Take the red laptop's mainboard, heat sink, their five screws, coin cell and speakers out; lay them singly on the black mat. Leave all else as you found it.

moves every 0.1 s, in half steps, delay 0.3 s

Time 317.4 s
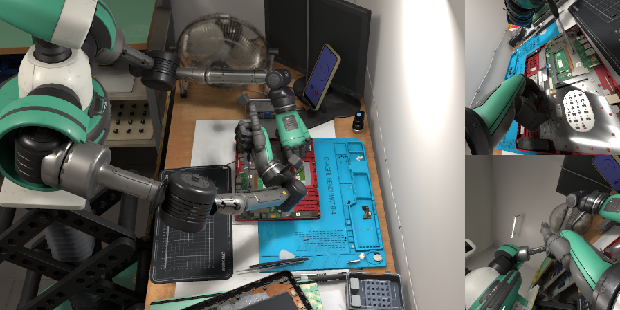C543 R480758548408465519525486596000t554600577i523546556m506545553r488542547l471540543e463737472 L517810571501600499473502596001t518465607i518441608m506457574r490460566l478461560e435768624

hold
hold
R502494500
R500488502500502502500
R500488504500510502500
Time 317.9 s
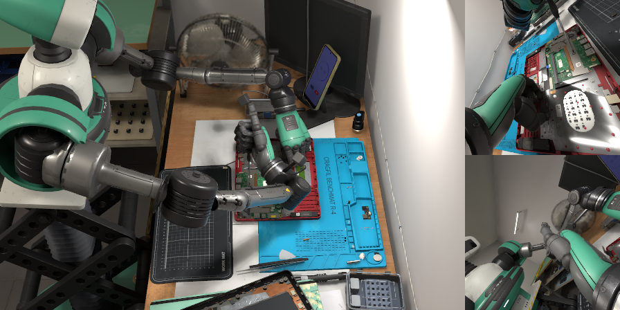C543 R480758548408465517523486596000t554600577i523546556m506545553r488542547l471540543e464737474 L517810571501600499473502596001t518465607i518441608m506457574r490460566l478461560e435768624

R501496506500520502500m499502499
R503500512500536500500
R506500516500552500500
R508500519500570500500i500501500m500501500r500501502l500500502
R510500523500582500500i500501499e450514406
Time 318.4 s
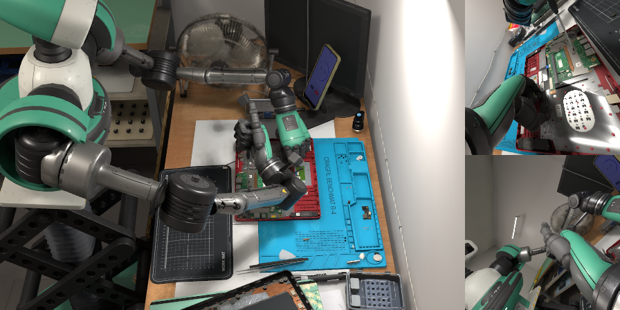C543 R480756550411464529536486592000t554600577i523546556m505544553r488542547l471540543e462736467 L517810571501600498473502596001t518465607i518441608m506457574r490460566l478461560e435768624

R514498523500590500500r500501501e439530416
R518498522500592502500i500501499l500501501e431550431
R520500518500590502500i500502499m500503499r499501497l500501499
R520500514498588502500r499502497l500502497
R523498510498586502500e420602500
